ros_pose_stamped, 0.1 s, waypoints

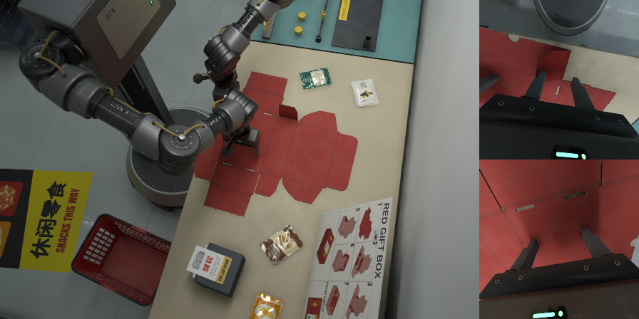R 468 -67 15, 0 0 -100, -98 -19 0, 85. L 347 57 51, 0 0 -100, -18 98 0, 50. Base. Camera 838 -539 1288, -26 31 -91, 88 47 -9
right_pose: {position: {x: 0.4680, y: -0.0667, z: 0.0148}, orientation: {x: 0.770, y: -0.638, z: 0.002, w: 0.001}}
right_gripper: {position: 0.0846}
left_pose: {position: {x: 0.3468, y: 0.0573, z: 0.0510}, orientation: {x: -0.092, y: 0.996, z: 0.001, w: 0.000}}
left_gripper: {position: 0.0495}
base: {forward: 0.0000, left: 0.0000, turn_left: 0.000}

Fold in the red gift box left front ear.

right_pose: {position: {x: 0.4672, y: -0.0666, z: 0.0048}, orientation: {x: 0.770, y: -0.638, z: -0.003, w: 0.000}}
right_gripper: {position: 0.0850}
left_pose: {position: {x: 0.3501, y: 0.0480, z: 0.0329}, orientation: {x: -0.093, y: 0.996, z: -0.003, w: 0.000}}
